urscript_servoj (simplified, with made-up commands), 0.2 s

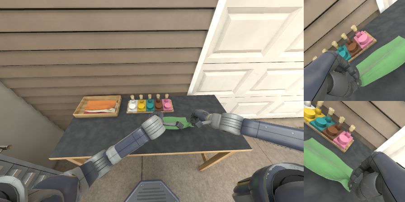R joints 79 97 -117 122 41 -33 67, 431 -261 146, 7 9 -99, 99 11 8, 0, tips 16 41 123, 16 56 125, 7 45 63, -10 43 56, -22 42 51. L joints -3 32 -55 106 -5 -96 54, 428 -63 144, 7 -9 -99, -99 10 -8, 0, tips 18 -42 123, 18 -56 125, 7 -45 63, -10 -43 56, -22 -41 51. Torso joints 609. Base. Camera 114 -5 672, 70 -3 -72, -4 -100 0
right: servoj([1.3742, 1.6908, -2.0462, 2.1231, 0.7086, -0.5697, 1.1775])
right: rq_move(255)
right: set_thumb([0.016, 0.041, 0.123])
right: set_index([0.016, 0.056, 0.125])
right: set_middle([0.007, 0.045, 0.063])
right: set_ring([-0.010, 0.043, 0.056])
right: set_little([-0.022, 0.042, 0.051])
left: servoj([-0.0540, 0.5498, -0.9534, 1.8541, -0.0828, -1.6714, 0.9411])
left: rq_move(255)
left: set_thumb([0.018, -0.042, 0.123])
left: set_index([0.018, -0.056, 0.125])
left: set_middle([0.007, -0.045, 0.063])
left: set_ring([-0.010, -0.043, 0.056])
left: set_little([-0.022, -0.041, 0.051])
set_torso([0.609])
set_base([0.000, 0.000, 0.0000])

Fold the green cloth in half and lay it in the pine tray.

right: servoj([1.3540, 1.7882, -1.9791, 2.1335, 0.8287, -0.5597, 1.1684])
right: rq_move(254)
right: set_thumb([0.017, 0.056, 0.117])
right: set_index([0.019, 0.039, 0.117])
right: set_little([-0.021, 0.041, 0.051])
left: servoj([-0.0744, 0.6229, -0.9023, 1.8722, -0.0361, -1.7265, 0.9212])
left: set_thumb([0.017, -0.057, 0.117])
left: set_index([0.019, -0.039, 0.118])
left: set_ring([-0.011, -0.042, 0.056])
left: set_little([-0.021, -0.041, 0.051])
set_base([0.000, 0.000, 0.0001])
